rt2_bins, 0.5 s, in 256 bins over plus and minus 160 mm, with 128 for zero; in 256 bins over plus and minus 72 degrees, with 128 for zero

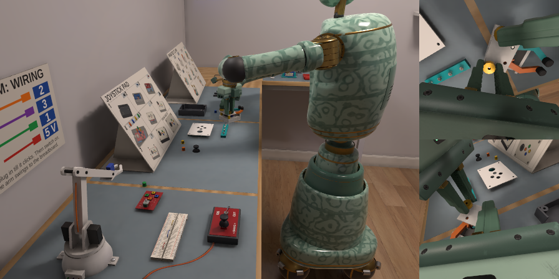R 523 154 866, -10 92 -37, 99 12 1, 0. L 471 184 857, 0 0 -100, -32 -95 0, 21. Base. Camera -160 1438 1372, 46 -78 -43, -86 -50 -1

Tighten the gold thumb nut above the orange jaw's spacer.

0 128 128 128 128 128 128 255 127 128 128 128 128 28 255 128 128 128
